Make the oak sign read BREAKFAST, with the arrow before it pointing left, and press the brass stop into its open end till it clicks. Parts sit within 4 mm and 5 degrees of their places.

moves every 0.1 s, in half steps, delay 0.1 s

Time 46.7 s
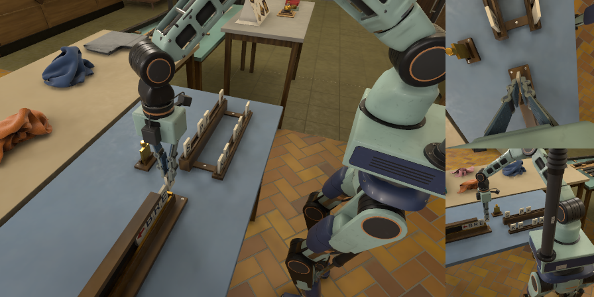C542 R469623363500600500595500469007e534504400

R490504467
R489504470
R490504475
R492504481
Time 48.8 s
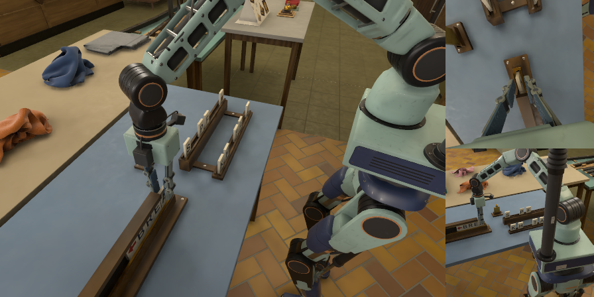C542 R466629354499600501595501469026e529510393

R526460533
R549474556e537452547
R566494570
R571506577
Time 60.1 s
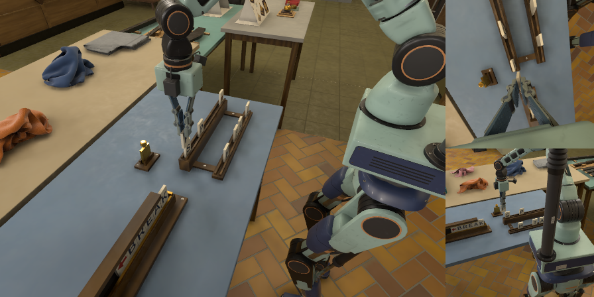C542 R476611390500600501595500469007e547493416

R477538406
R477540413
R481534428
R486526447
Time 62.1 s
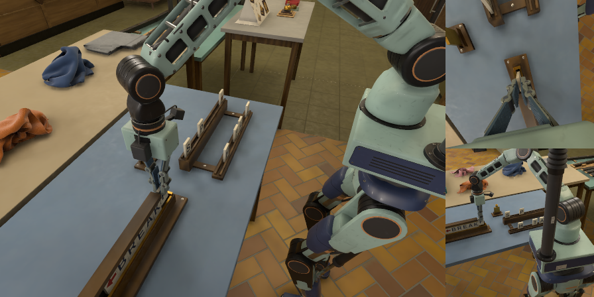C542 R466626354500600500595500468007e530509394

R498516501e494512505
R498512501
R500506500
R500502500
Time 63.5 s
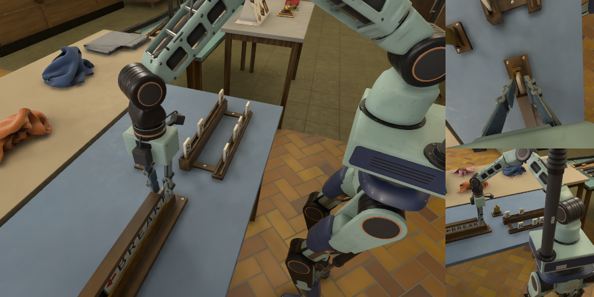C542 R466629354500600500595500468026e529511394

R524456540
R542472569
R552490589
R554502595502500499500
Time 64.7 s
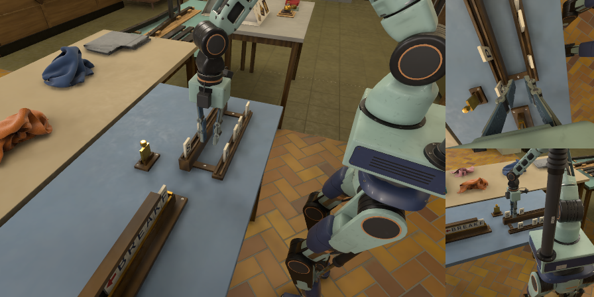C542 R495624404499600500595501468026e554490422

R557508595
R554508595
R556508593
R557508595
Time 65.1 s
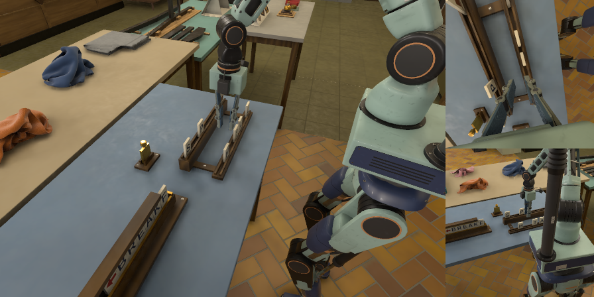C542 R507626424499600500595501468026e564487431

R550506586502500499500
R541504567
R526504543
R511502517
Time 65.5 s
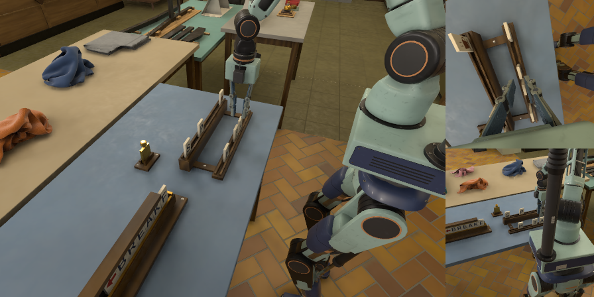C542 R518627442499600500595501468026e573487438

hold
hold
hold
R500512500
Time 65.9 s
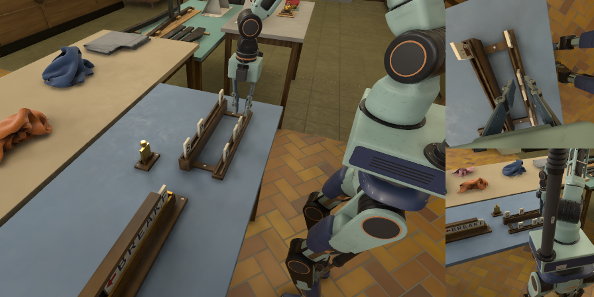C542 R520627444500600500595500468026e574487439

R499526498500500500497
R498536497
R499536498500500500492
R500530500
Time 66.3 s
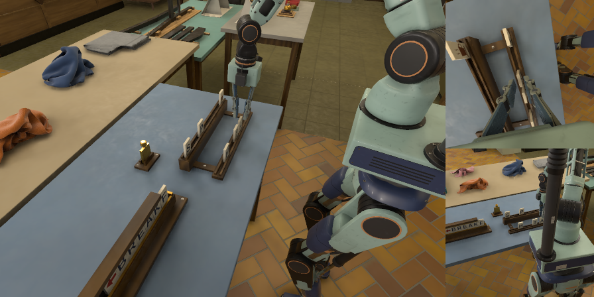C542 R519632444500600500595500468023e571490440

R500520500502500499482
R500512500
hold
hold
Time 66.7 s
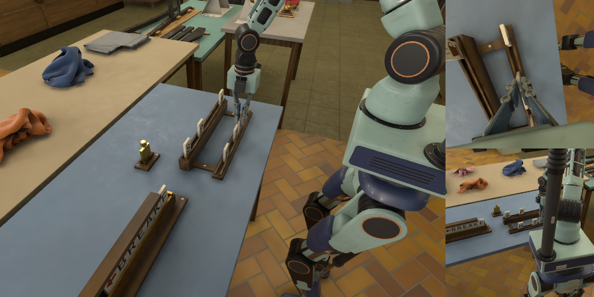C542 R519637444501600501595500469008e568493441

R500480500
R500456500
R500440500
R499440496
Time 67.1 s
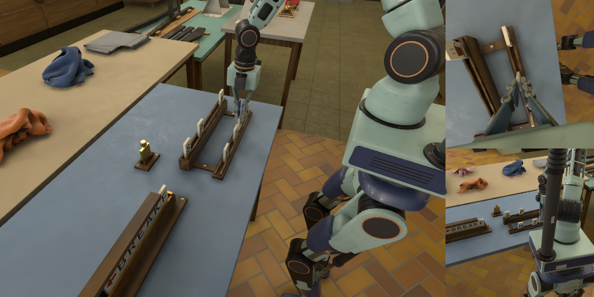C542 R519632444500600501595500468007e570490440

R487442477e528474483
R472448455e510480477
R458468431e482488471
R447486417e461500470
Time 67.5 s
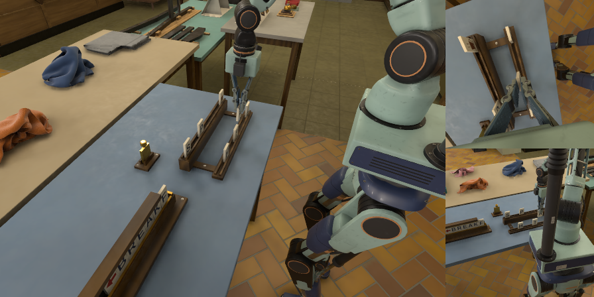C542 R516620439500600501595500468007e576484435

R443498412e451506470
R444502409498500501500e451510470
R445504411e450514468
R443504412
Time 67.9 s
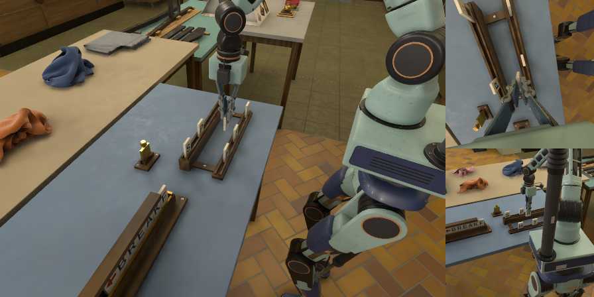C542 R505618420501600501595500468007e566485428

R445506411
R444506409
R444506409498500501500
R445506411
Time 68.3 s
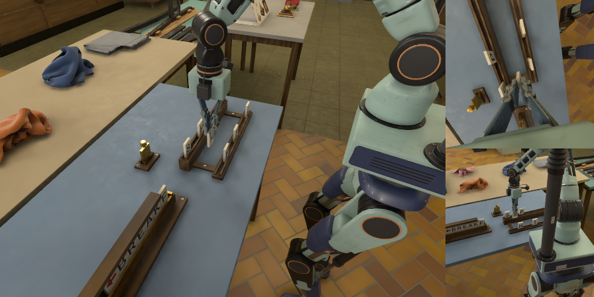C542 R492619401501600501595500468007e554489421

R445506411
R445506411
R443506412
R446506415
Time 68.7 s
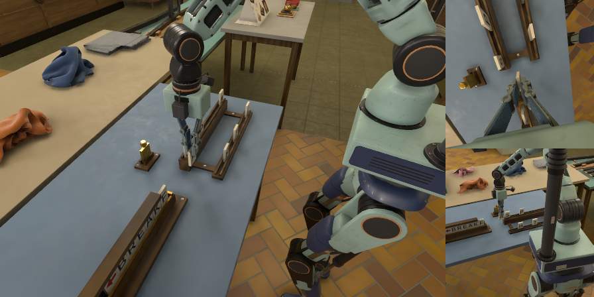C542 R482620384501600501595500468007e543496411

R456506428
R468504446
R482500474498500501500
R494500492
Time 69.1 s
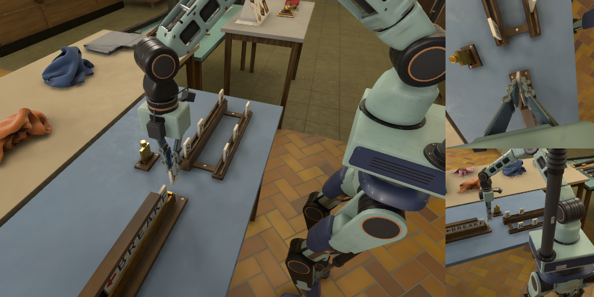C542 R471622366501600501595500468007e535503402

hold
hold
R498502491
R494504482
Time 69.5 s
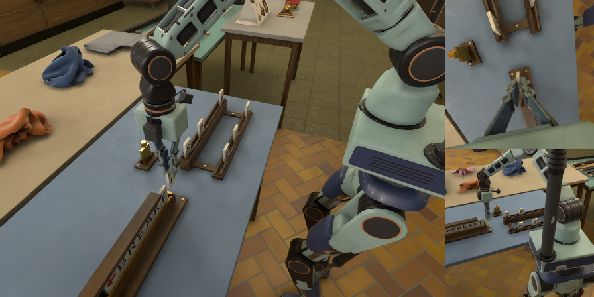C542 R470622365500600500595500468007e534503401

R492506473
R489504470
R488504469
R489504470
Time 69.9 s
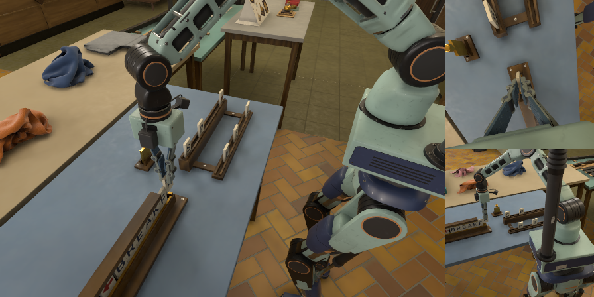C542 R468623360500600501595500468007e532506398

R491504476498500501500
R492504481
R496510488
R498514494
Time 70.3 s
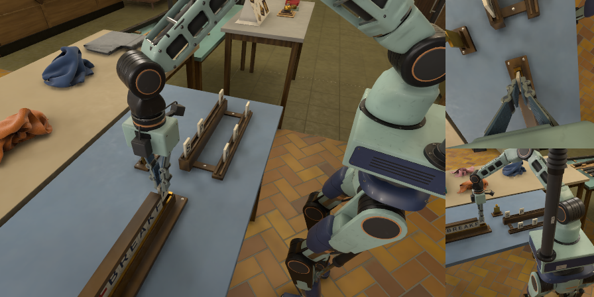C542 R466624355500600500595500468007e530508395

R499514498
R499514498
R500516500
R500514500
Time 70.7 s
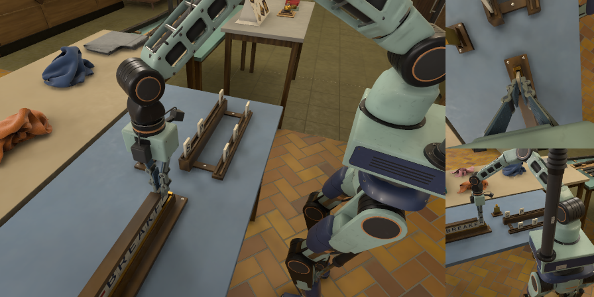C542 R466627354500600500595500468007e529510394

hold
hold
R500500500500500500519
hold
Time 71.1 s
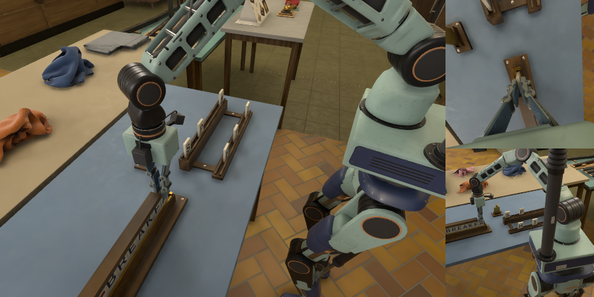C542 R466629354500600500595500468007e529511394

hold
hold
R500496503
R502478509
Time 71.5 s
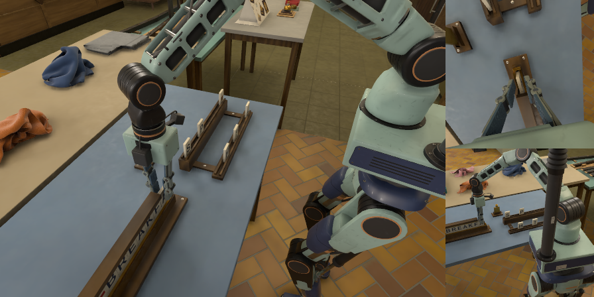C542 R466629354500600500595500468026e529511394

R505460519e515476522
R513460546
R518470575
R519484589
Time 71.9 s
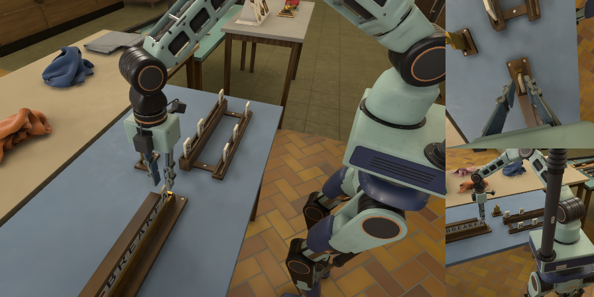C542 R467622359500600500595500468026e532506398

R520492594
R520498594
R520498594
R520498594
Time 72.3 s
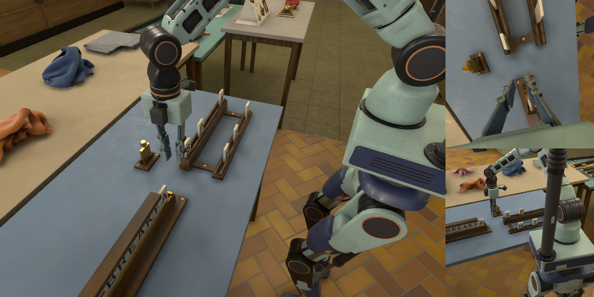C542 R471620379500600500595500468026e538500410

R519498589
R515498574
R511498553502498499500
R505500526
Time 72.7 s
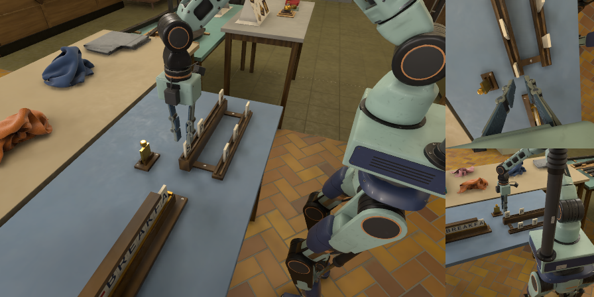C542 R476619398500600499595500468026e544497419

R502500509
hold
hold
hold
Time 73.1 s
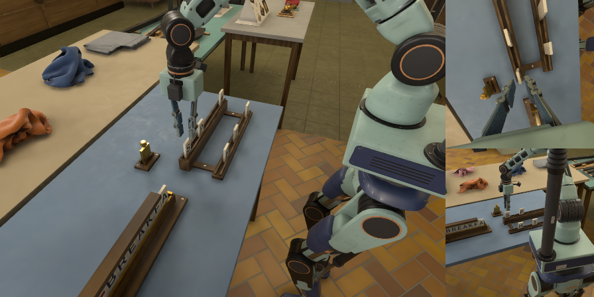C542 R476619401500600500595500469026e545497421

R500514503
R500526503501502502497
R500536503
R500536503500500500495
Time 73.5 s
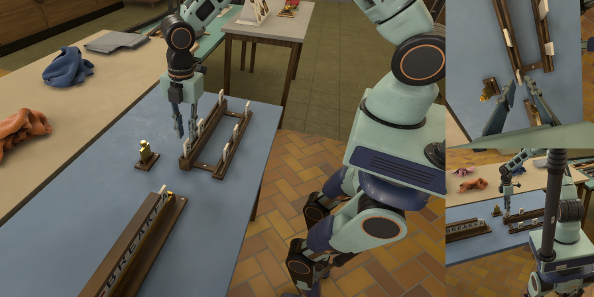C542 R476622402500600500595500469023e544498421

R500528503
R500518500500500500482
R500510500
R500506500
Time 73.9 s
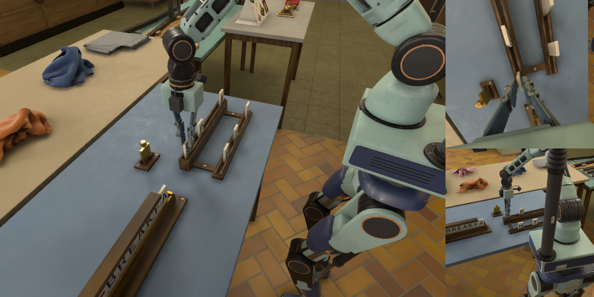C542 R476628402500600500595500469012e542502421

hold
hold
R500482500e509494505
R499462493
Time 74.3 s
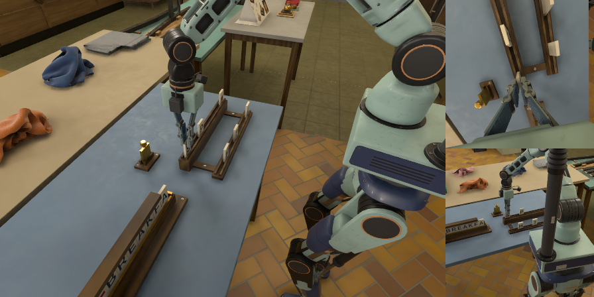C542 R476628402500600500595500469007e542502421

R493460462
R488474430
R484488408
R483498401
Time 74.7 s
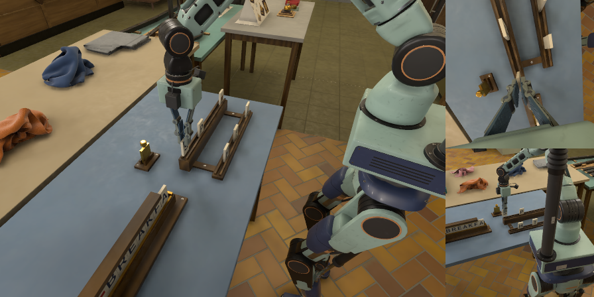C542 R475622394500600500595500469007e542499417

R483504401
R481504405
R486504422
R491502443
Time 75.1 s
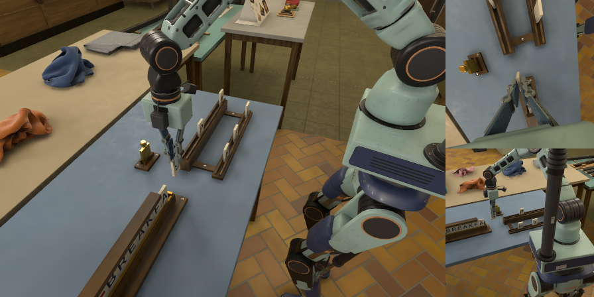C542 R471622373500600501595500469007e536502406

R496502472
R498500491
hold
hold
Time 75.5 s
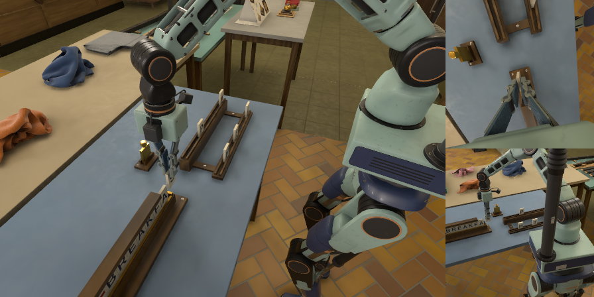C542 R470622365500600501595500469007e534503401

R497502492
R494506482
R492506473
R489504470
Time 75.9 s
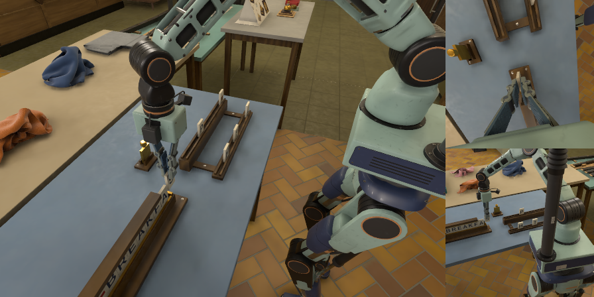C542 R469623364500600501595500469007e533504400

R488504469498500501500
R491504469
R492502473
R492504481
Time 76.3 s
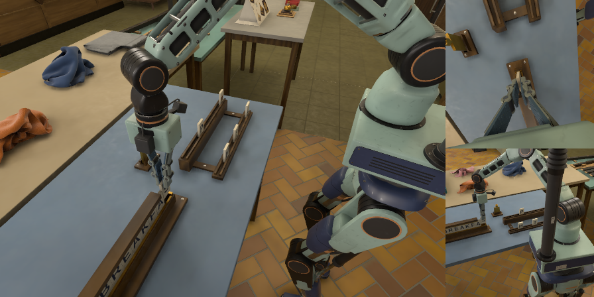C542 R467624357500600500595500469007e531507396

R494510489
R496514495
R499516498
R500516500
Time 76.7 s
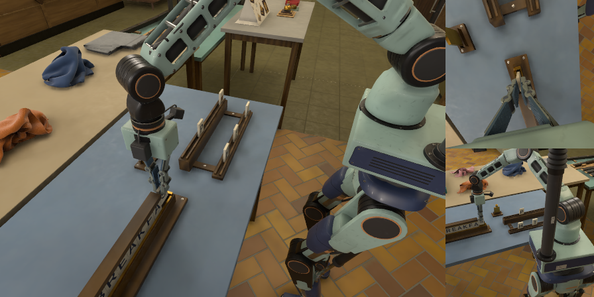C542 R466626354500600500595500469007e530509394

R500516500
R500512500
R500506500
hold
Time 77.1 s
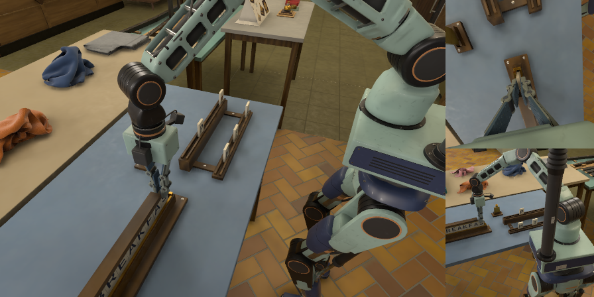C542 R466629354500600500595500469007e529511394

hold
R500504500500500500519
hold
hold
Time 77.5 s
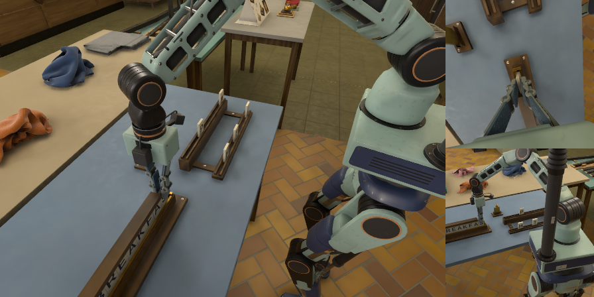C542 R466629354500600500595500469014e529511394

hold
hold
hold
R502486506
R508464517e516476520
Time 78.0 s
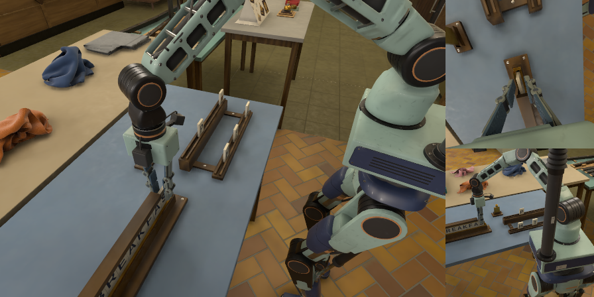C542 R466629354500600500595501469026e529511394

R524458540e526462536
R542470566
R553488586
R558502592
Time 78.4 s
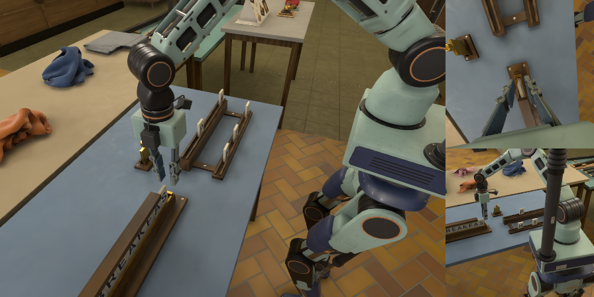C542 R471622363499600500595501469026e534503401

R559508591
R559510591
R558508592
R559508594
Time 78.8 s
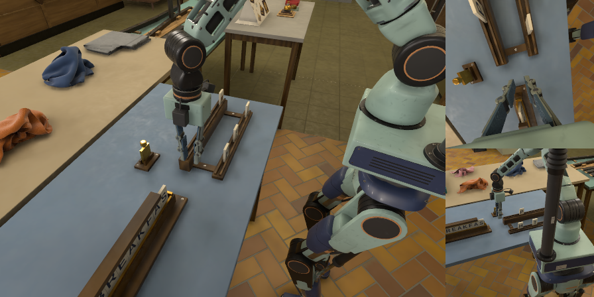C542 R483623382499600500595501469026e544495412

R558508592
R558508592502500499500
R558510592e543486545
R560510593e544490546
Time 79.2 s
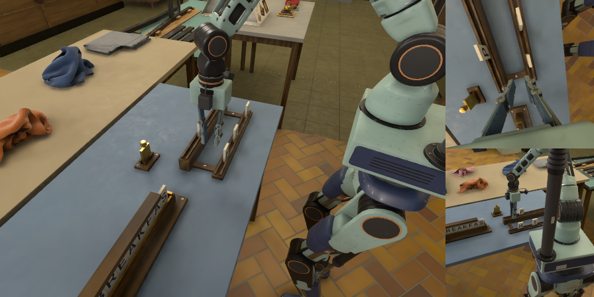C542 R494624400499600500595501469026e554489421

R558508592
R558508592
R550508580
R542506563
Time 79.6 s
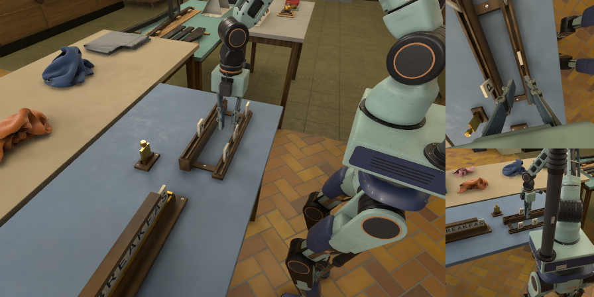C542 R509626422499600500595501469026e564487431

R526504543502500499500
R512502519
R502500503
hold
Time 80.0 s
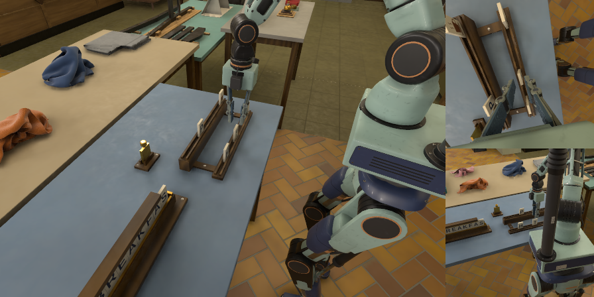C542 R515627432499600500595501469026e569487435

hold
R499514498
R499526498502500499497
R500534497
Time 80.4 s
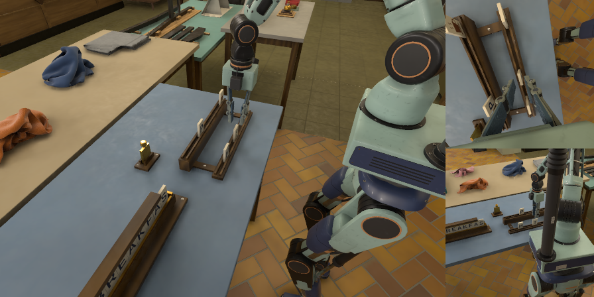C542 R515628432500600500595501469026e568487435

R500536497500500500493
R500530500
R500520500500500500482
R500510500
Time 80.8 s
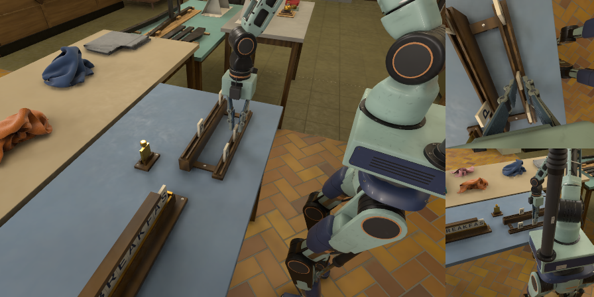C542 R515635431500600500595500469018e563491436

hold
hold
R499480498
R496456495
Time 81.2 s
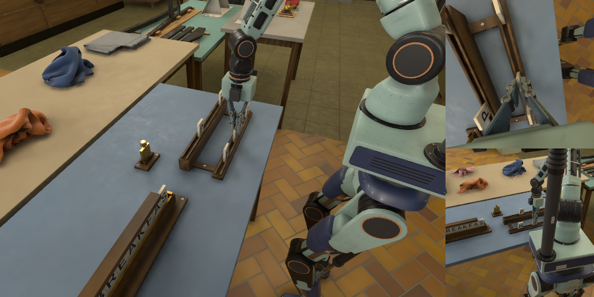C542 R515637431500600501595500469007e562492436

R483440475
R469438451
R455446434
R449458426
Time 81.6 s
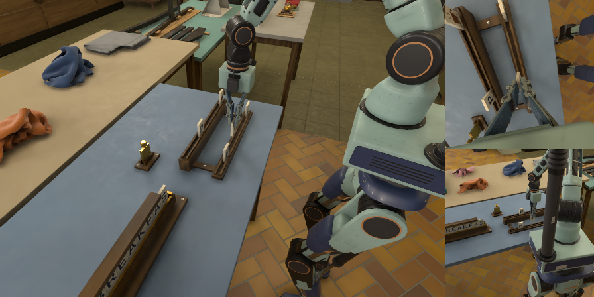C542 R511625426500600501595500469007e566486431

R447478420
R441492416498500501500
R440502415
R441504416e450526473
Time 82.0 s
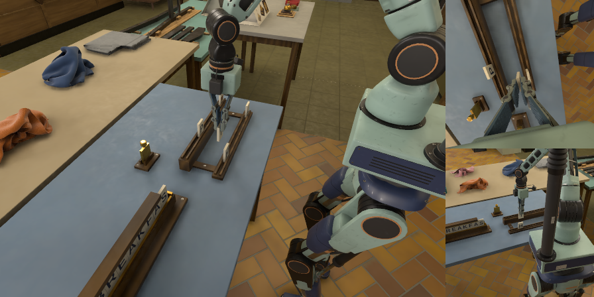C542 R500619409500600501595500469007e559486423

R443504415
R443504415
R441506416
R441506416
